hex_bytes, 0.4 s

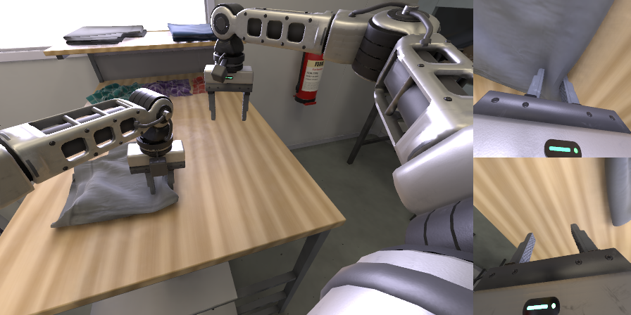R -21 258 485, -3 100 -1, -100 -3 -3, 71. L -186 373 330, -13 99 -4, 93 14 33, 31. Base. Head -34 40. Camera 1191, 0 64 77, 100 0 0

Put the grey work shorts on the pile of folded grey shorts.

80080080080080080059B8047C07FC80B7F880EDCD800800800800800
